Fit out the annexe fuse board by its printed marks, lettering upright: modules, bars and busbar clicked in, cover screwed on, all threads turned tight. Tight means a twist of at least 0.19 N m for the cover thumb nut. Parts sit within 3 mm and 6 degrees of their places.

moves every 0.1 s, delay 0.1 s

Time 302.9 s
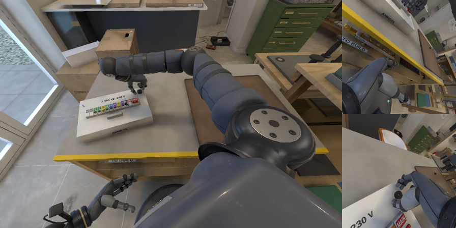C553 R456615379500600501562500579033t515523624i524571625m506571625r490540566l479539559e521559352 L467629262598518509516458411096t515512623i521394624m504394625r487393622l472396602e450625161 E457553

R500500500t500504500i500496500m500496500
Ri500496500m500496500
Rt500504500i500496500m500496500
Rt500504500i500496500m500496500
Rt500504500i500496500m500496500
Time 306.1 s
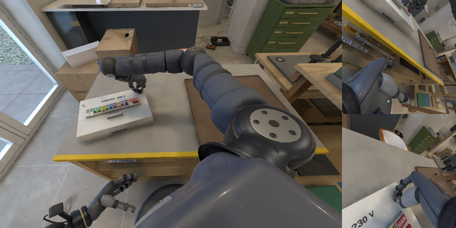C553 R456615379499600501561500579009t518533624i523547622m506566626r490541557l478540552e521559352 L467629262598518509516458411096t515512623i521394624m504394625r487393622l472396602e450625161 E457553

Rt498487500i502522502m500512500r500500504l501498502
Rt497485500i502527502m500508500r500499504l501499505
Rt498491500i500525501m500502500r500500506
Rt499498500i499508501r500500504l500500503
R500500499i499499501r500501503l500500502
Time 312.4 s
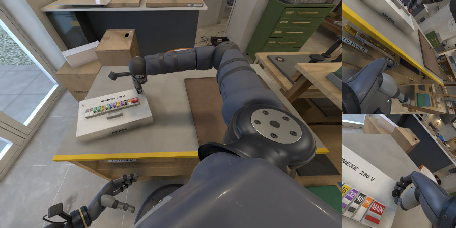C553 R458615378500600500464500593015t510530623i525560625m505559624r490543556l478542551e548556353 L467628262598518509516458411096t515512623i521394624m504394625r487393622l472396602e450625161 E457553

Rt500497500i500502500m500504500
Rt501496500i501503500m500504500
Rt503491500i500510500m500510500r500500503l500499501
Rt504493501i499509500r500498506l501498505
Rt504497501i498507500r500499504l500498504
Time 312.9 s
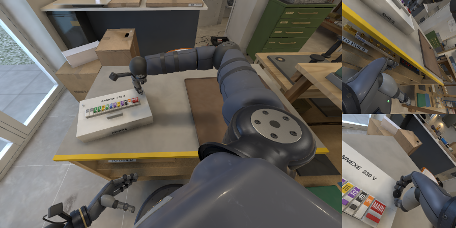C553 R458615378500600500462500593031t511522623i525568625m506569625r490543558l478541552e548556353 L467628262598518509516458411096t515512623i521394624m504394625r487393622l472396602e450625161 E457553

R501497500t503499501i499504501m500503500r500498505l501498504
R501485500l501499504
R504472501r500498503e506486500
R521470504500499500500t501500500r500500502l500500503
R540476508r500500502
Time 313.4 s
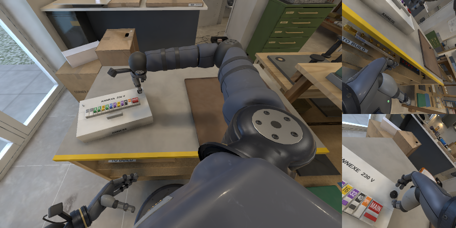C553 R459607378500600500462500592039t514519624i524574626m506574625r490540564l479539558e553552353 L467629262598518509516458411096t515512623i521394624m504394625r487393622l472396602e450625161 E457553

R556488512500499500500
R564497514
R566501514499498500500
R566501514
R566501514500499500500
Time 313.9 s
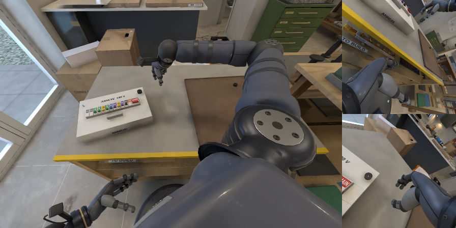C553 R492603385500600500459500591039t515520624i524574626m506574625r490540566l479539560e583551340 L467629262598518509516458411096t515512623i521394624m504394625r487393622l472396602e450625161 E457553

R566502514500498500500
R566503514
R566503514500499500500
R566504514500499500500e530499465
R566505514500499499500e525501468
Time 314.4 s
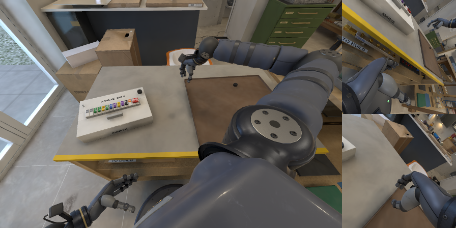C553 R528604392499600500457500590039t515520624i524574626m506574625r490540566l479539560e605549320 L467629262598518509516458411096t515512623i521394624m504394625r487393622l472396602e450625161 E457553

R566506514500498499500e519501471
R566507514500498500500e514499476
R566508514e511501481
R566508514500499500500e507503486
R566509514500498499500e504505491
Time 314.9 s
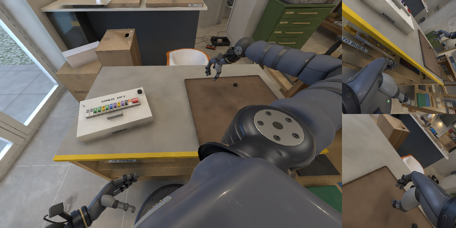C553 R561607399499600500455500590039t515520624i524574626m506574625r490540566l479539560e611549309 L467629262598518509516458411096t515512623i521394624m504394625r487393622l472396602e450625161 E457553

R564510514500498499500e501506497
R560511513500498500500e498508503
R553511511
R541512509500499499500
R529513506
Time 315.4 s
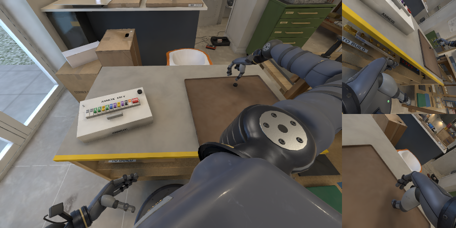C553 R598614407499600499453500588039t515520624i524574626m506574625r490540566l479539560e611553309 L467629262598518509516458411096t515512623i521394624m504394625r487393622l472396602e450625161 E457553

R515508503
R504503501
hold
hold
hold
